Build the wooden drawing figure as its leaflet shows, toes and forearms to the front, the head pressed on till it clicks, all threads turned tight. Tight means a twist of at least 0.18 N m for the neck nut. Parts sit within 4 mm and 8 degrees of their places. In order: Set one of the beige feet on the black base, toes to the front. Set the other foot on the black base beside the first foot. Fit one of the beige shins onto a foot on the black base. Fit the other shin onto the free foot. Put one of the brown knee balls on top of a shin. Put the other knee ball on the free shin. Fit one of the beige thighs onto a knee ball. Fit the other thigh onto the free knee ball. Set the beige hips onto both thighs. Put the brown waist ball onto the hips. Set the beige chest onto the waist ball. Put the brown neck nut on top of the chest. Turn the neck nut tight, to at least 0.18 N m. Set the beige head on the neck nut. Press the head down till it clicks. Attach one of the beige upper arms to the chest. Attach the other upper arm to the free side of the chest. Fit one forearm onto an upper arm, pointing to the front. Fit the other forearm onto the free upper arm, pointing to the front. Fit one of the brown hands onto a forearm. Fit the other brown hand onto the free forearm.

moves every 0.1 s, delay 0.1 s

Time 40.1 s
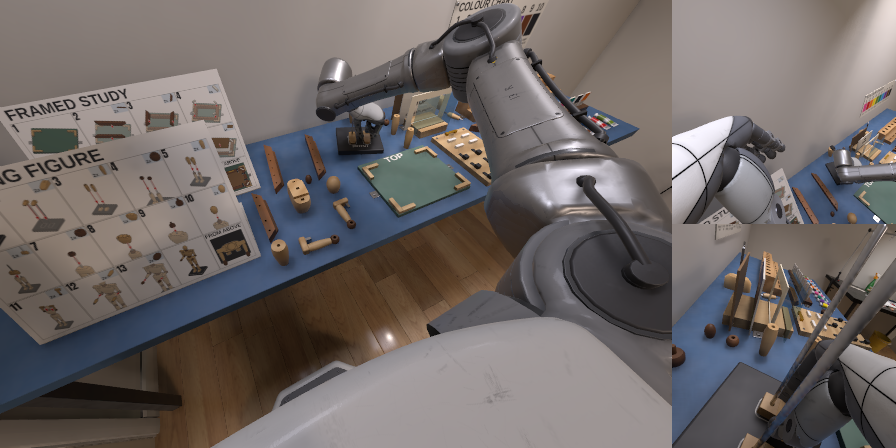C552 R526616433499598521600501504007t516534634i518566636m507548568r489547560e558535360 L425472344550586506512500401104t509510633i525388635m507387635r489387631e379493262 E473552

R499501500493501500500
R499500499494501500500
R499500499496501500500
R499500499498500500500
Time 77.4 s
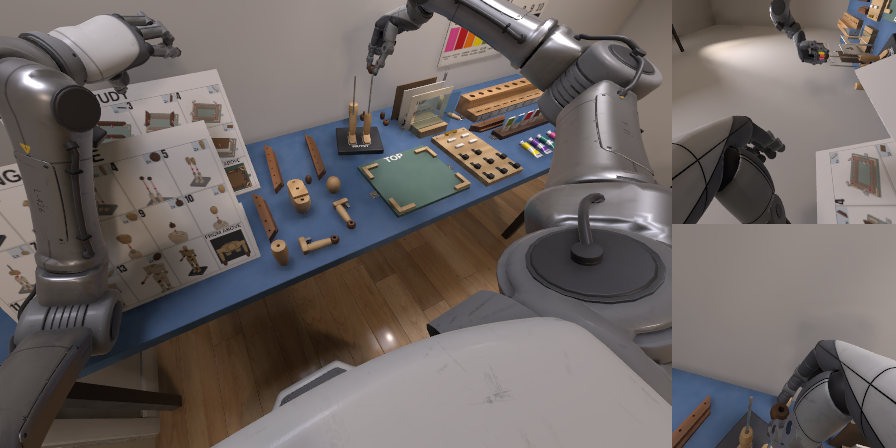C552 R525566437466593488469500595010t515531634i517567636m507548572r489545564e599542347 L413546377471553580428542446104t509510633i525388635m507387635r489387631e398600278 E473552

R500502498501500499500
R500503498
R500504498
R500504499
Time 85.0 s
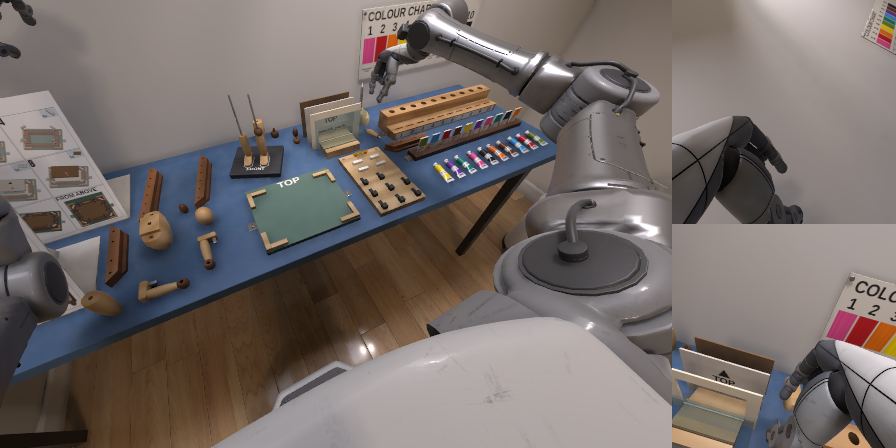C552 R530585438467594490468499595019t514526634i516576636m506547580r489544571e603549344 L374530371473575560470553420026t514478634i516420635m506453580r489456571e387581282 E473552

B490424500
B490425500
B491427500
B491429501
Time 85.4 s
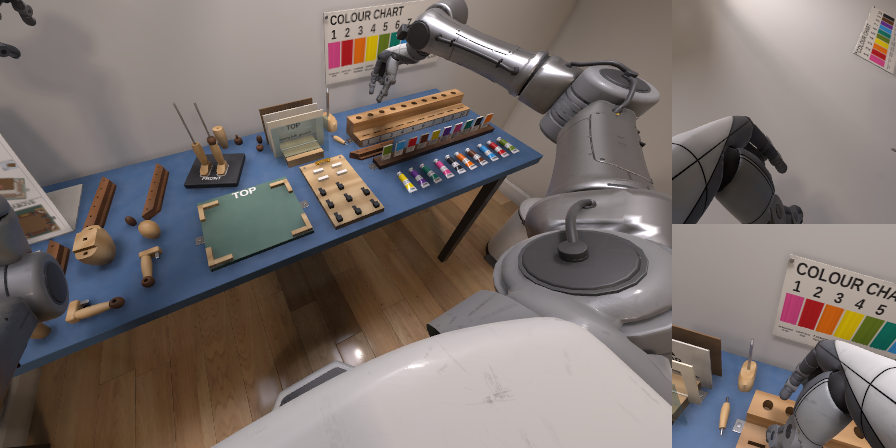C552 R530584438467594490468499595019t514526634i516576636m506547580r489544571e602549344 L374530371473575560470553420026t514478634i516420635m506453580r489456571e387581282 E473552

B491432501
B491435501
B492438500
B492443500
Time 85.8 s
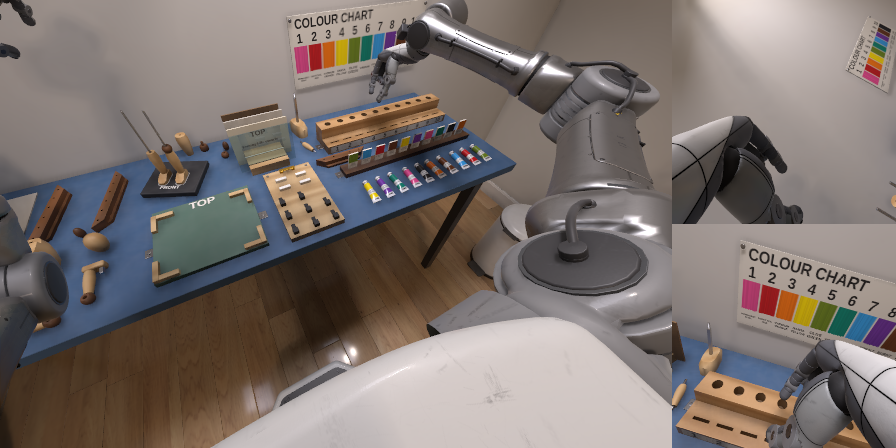C552 R530585438467594490468499595019t514526634i516576636m506547580r489544571e599549343 L374530371473575560470553420026t514478634i516420635m506453580r489456571e384581281 E473552

B493447500
B493452501
B494457501
B495463500
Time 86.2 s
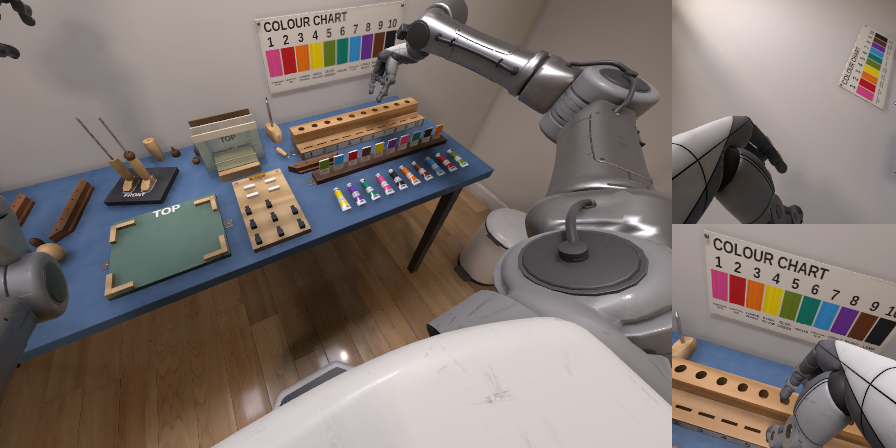C552 R530585438467594490468499595019t514526634i516576636m506547580r489544571e600549343 L373530371473575560470553420026t514478634i516420635m506453580r489456571e385581281 E473552

B496469500
B497476500
B498482500
B499488500
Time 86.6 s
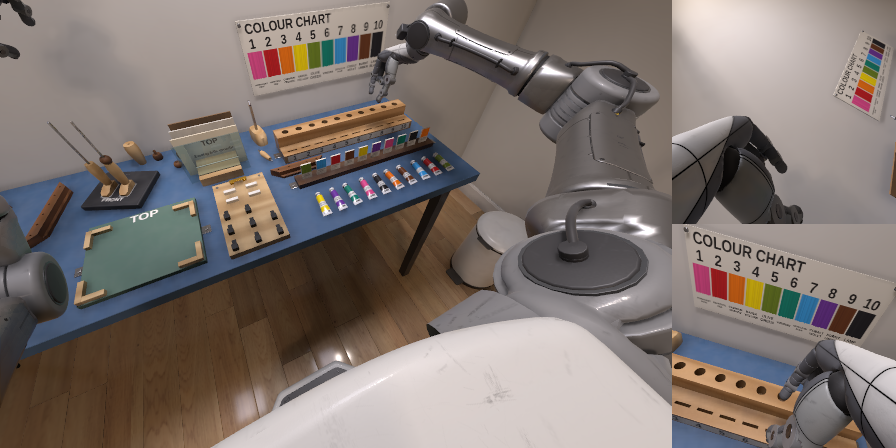C552 R530585438467594490468499595019t514526634i516576636m506547580r489544571e602549344 L373530371473575560470553420026t514478634i516420635m506453580r489456571e386581282 E473552

B499494500
hold
hold
hold
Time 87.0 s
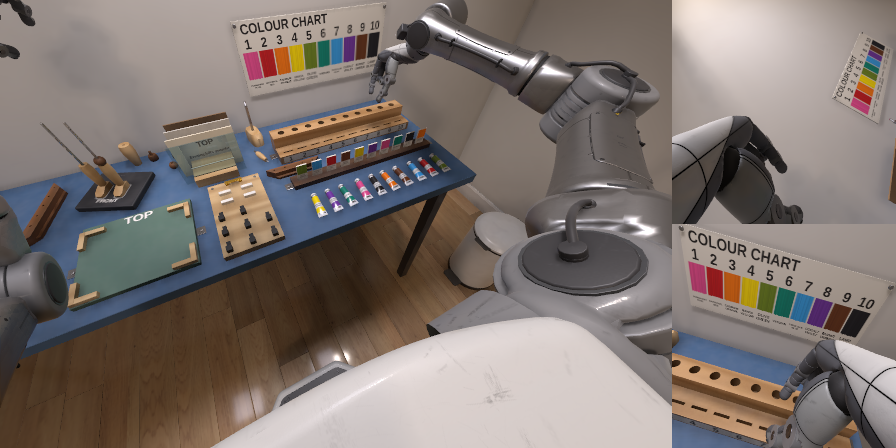C552 R530584438467594490468499595019t514526634i516576636m506547580r489544571e602549344 L373530371473575560470553420026t514478634i516420635m506453580r489456571e387581282 E473552

hold
hold
hold
hold
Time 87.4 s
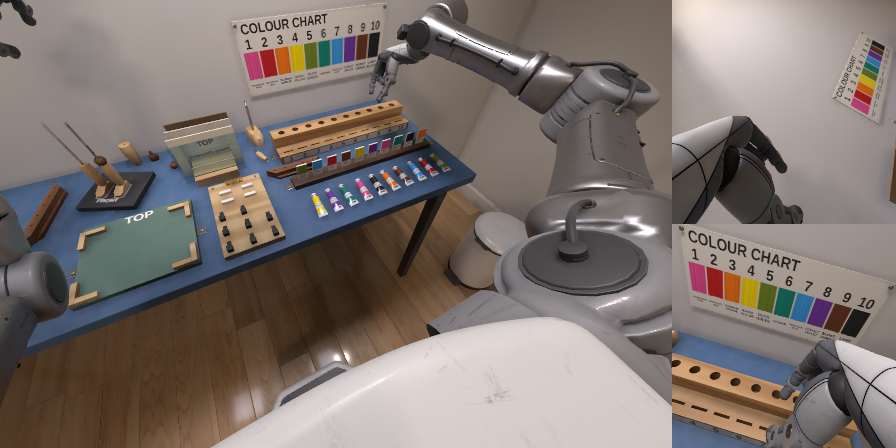C552 R530585438467594490468499595019t514526634i516576636m506547580r489544571e602549344 L374530371473575560470553420026t514478634i516420635m506453580r489456571e387581282 E473552

L499508502499497497500
L498517506497494493500
L497527511496491489500
L497532514495490487500
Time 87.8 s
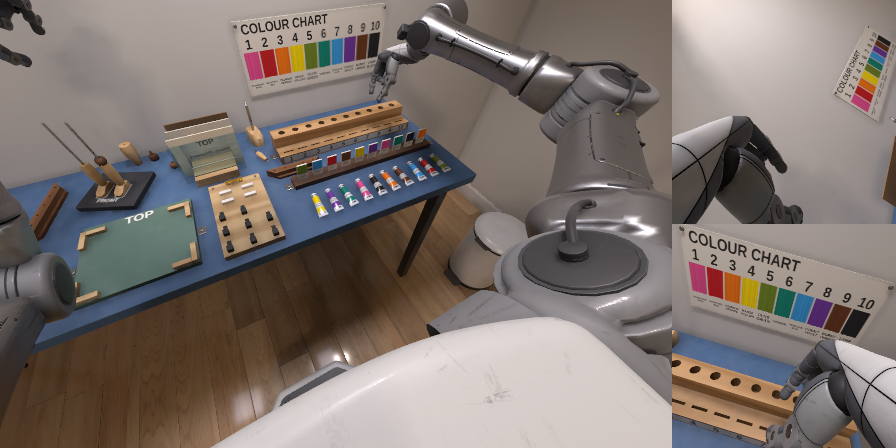C552 R530585438467594490468499595019t514526634i516576636m506547580r489544571e603549344 L373537373476580555481552417026t514478634i516420635m506453580r489456571e390583283 E473552

L497536515495489486500
L497536515495488486500
L496536515495488486500
L496536515494488486500
